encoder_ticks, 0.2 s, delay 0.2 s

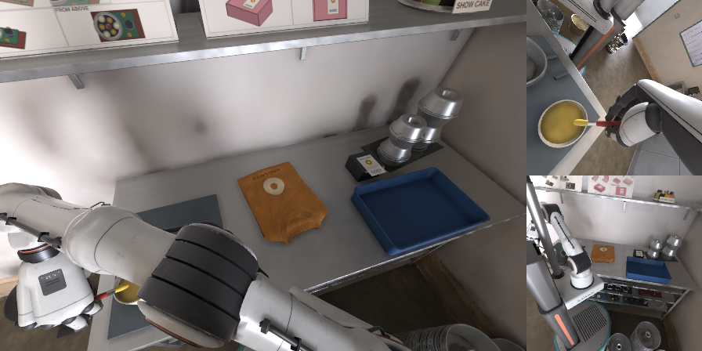R joints -95 45 63 -119 -106 61, -89 630 1031, -14 27 -95, -54 -83 -16, 8, tips 20 50 177, 34 78 178, 9 80 179, -14 61 79, -31 59 72. Torso joints 583. Base. Head 26 50. Camera 8 194 1645, 58 28 -77, 44 -90 0
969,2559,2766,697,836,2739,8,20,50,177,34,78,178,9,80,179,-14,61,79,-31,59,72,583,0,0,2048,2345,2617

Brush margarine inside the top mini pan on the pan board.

1066,2474,2881,795,768,2646,0,23,78,167,30,63,172,8,67,172,-14,61,79,-30,59,72,583,0,0,2048,2345,2617
